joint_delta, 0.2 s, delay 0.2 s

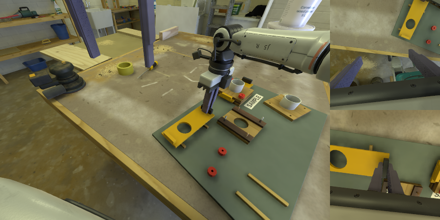R joints 105 -3 -114 48 -62 83 -14, 570 -4 937, 0 0 -100, 87 -50 0, 13. L joints 154 37 -122 93 -42 101 -134, 385 215 1189, 0 0 -100, 0 -100 0, 128. Torso joints 326. Base. Camera 148 27 1300, 68 24 -69, 33 -94 0

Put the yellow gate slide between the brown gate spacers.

R569546508544531541581487 L500498500498501501500500 B500500500
